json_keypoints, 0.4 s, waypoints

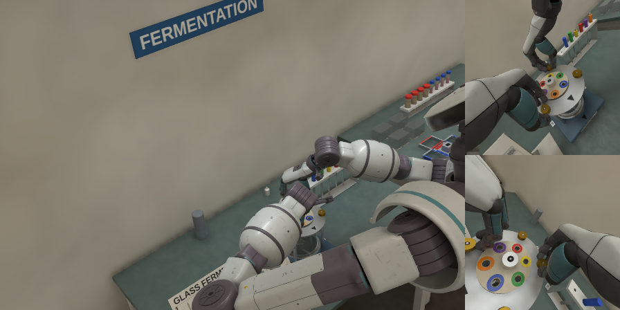R 673 -18 208, 1 0 -100, 88 48 0, 14, tips 17 41 152, 33 76 154, 7 74 153. L 556 104 220, 1 1 -100, -94 34 0, 31, tips 22 -33 153, 34 -84 155, 9 -84 154. Base. Camera -386 929 1378, 70 -46 -55, -61 -78 -12
{"right": {"points": [672.4, -17.4, 328.0, 658.4, -25.6, 208.0, 687.8, -9.5, 208.1], "thumb": [17.0, 41.1, 151.6], "index": [33.4, 75.6, 153.7], "middle": [7.2, 74.4, 153.0]}, "left": {"points": [555.5, 102.9, 340.2, 532.3, 112.2, 220.1, 579.9, 95.1, 220.3], "thumb": [21.8, -32.6, 153.2], "index": [33.6, -83.7, 154.9], "middle": [9.0, -83.5, 154.4]}, "base": [0.0, 0.0, 0.000]}

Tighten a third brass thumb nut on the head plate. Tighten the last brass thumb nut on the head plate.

{"right": {"points": [673.3, -17.0, 329.1, 657.7, -26.0, 209.2, 688.6, -9.2, 209.1], "thumb": [16.5, 40.7, 151.3], "index": [34.4, 76.0, 153.8], "middle": [7.1, 75.4, 153.1]}, "left": {"points": [555.7, 104.2, 339.4, 532.3, 113.2, 219.3, 580.0, 95.6, 219.5], "thumb": [21.6, -32.7, 153.2], "index": [33.6, -83.6, 154.9], "middle": [8.4, -83.9, 153.9]}, "base": [-0.2, -0.3, 0.000]}
